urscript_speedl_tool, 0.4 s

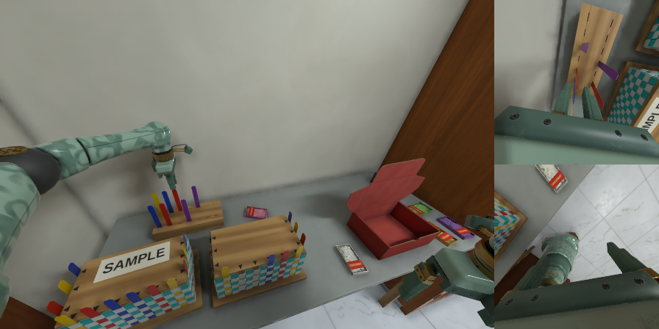R 357 373 109, 0 100 0, 95 0 -30, 110. L -294 424 504, 0 100 0, 25 0 -97, 22. Base. Camera 1410, 0 55 84, 100 0 0

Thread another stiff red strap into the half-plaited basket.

speedl(in_tool([0.000, 0.000, 0.000, 0.00, 0.00, 0.00]), a=5) # right
rq_move(0) # right
speedl(in_tool([-0.001, 0.000, 0.007, -0.01, -0.01, 0.00]), a=5) # left
rq_move(204) # left
set_base([0.000, 0.000, 0.000])
